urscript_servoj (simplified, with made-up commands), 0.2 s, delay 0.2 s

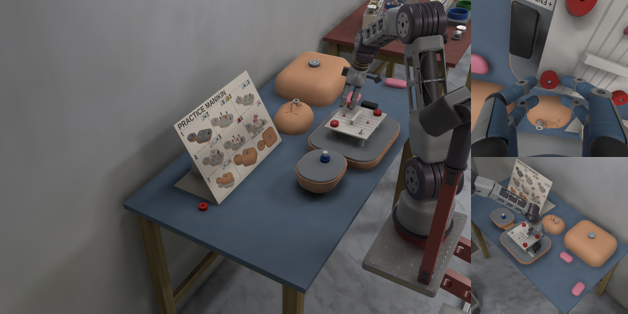R joints 47 24 102 14 49 -164, 725 -378 122, 19 5 -98, -31 95 -1, 37, tips 19 -27 146, 18 27 147, -18 26 146, -18 -27 146. Torso joints 311. Base. Camera 129 1196 1108, 47 -65 -60, -83 -55 -5
servoj([0.8187, 0.4240, 1.7888, 0.2357, 0.8497, -2.8566])
rq_move(179)
set_thumb([0.019, -0.027, 0.146])
set_index([0.018, 0.027, 0.147])
set_middle([-0.018, 0.026, 0.146])
set_ring([-0.018, -0.027, 0.146])
set_torso([0.311])
set_base([0.000, 0.000, 0.0000])

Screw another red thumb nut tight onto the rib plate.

servoj([0.8204, 0.4288, 1.7841, 0.2424, 0.8666, -2.9482])
rq_move(185)
set_thumb([0.019, -0.025, 0.146])
set_index([0.018, 0.024, 0.147])
set_middle([-0.018, 0.023, 0.146])
set_ring([-0.018, -0.024, 0.146])
set_base([0.000, 0.000, 0.0003])
